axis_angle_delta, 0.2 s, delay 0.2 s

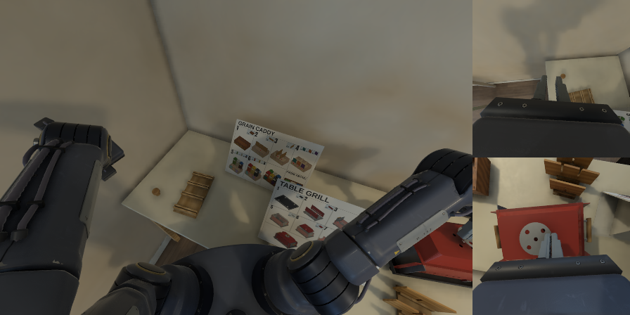R 113 -749 225, -33 10 -94, 27 96 0, 2. L 348 327 418, 39 48 -79, 77 -64 0, 17. Base. Camera 47 -11 789, 63 -7 -77, -11 -99 0

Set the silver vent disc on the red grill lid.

right position: -0.1 0.2 -0.7; gripper: 0.0
left position: 0.0 0.0 0.0
base: 0.0 0.0 0.0
